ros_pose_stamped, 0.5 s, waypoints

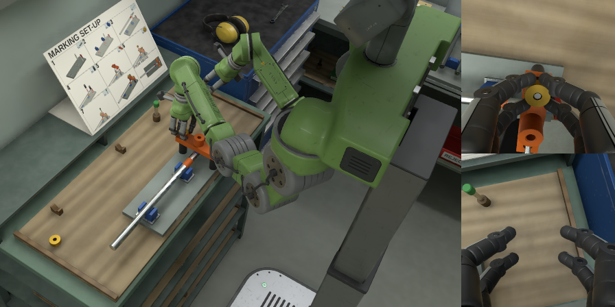R 552 -283 181, 48 -9 -87, -18 -98 0, 52, tips 19 -34 146, 18 35 147, -18 34 146, -18 -34 146. L 538 -73 127, 0 0 -100, 13 -99 0, 2, tips 19 8 147, 18 -10 147, -18 -17 146, -18 15 147. Base. Camera -74 878 1315, 28 -60 -75, -86 -51 10
right_pose: {position: {x: 0.5520, y: -0.2833, z: 0.1808}, orientation: {x: 0.964, y: -0.086, z: 0.252, w: 0.023}}
right_gripper: {position: 0.0523}
right_thumb: {thumb_x: 0.0188, thumb_y: -0.0338, thumb_z: 0.1465}
right_index: {index_x: 0.0184, index_y: 0.0345, index_z: 0.1468}
right_middle: {middle_x: -0.0184, middle_y: 0.0338, middle_z: 0.1464}
right_ring: {ring_x: -0.0184, ring_y: -0.0340, ring_z: 0.1465}
left_pose: {position: {x: 0.5381, y: -0.0727, z: 0.1269}, orientation: {x: 0.998, y: 0.063, z: 0.000, w: 0.002}}
left_gripper: {position: 0.0022}
left_thumb: {thumb_x: 0.0187, thumb_y: 0.0078, thumb_z: 0.1471}
left_index: {index_x: 0.0184, index_y: -0.0103, index_z: 0.1473}
left_middle: {middle_x: -0.0184, middle_y: -0.0165, middle_z: 0.1463}
left_ring: {ring_x: -0.0184, ring_y: 0.0154, ring_z: 0.1471}
base: {forward: 0.0000, left: 0.0000, turn_left: 0.000}

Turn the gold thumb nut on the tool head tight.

right_thumb: {thumb_x: 0.0188, thumb_y: -0.0336, thumb_z: 0.1465}
right_index: {index_x: 0.0184, index_y: 0.0346, index_z: 0.1469}
right_middle: {middle_x: -0.0184, middle_y: 0.0340, middle_z: 0.1462}
right_ring: {ring_x: -0.0184, ring_y: -0.0341, ring_z: 0.1464}
left_pose: {position: {x: 0.5381, y: -0.0727, z: 0.1273}, orientation: {x: 0.998, y: -0.066, z: 0.002, w: 0.001}}
left_gripper: {position: 0.0000}
left_thumb: {thumb_x: 0.0187, thumb_y: -0.0061, thumb_z: 0.1392}
left_index: {index_x: 0.0184, index_y: 0.0117, index_z: 0.1361}
left_middle: {middle_x: -0.0184, middle_y: 0.0047, middle_z: 0.1372}
left_ring: {ring_x: -0.0184, ring_y: -0.0077, ring_z: 0.1367}
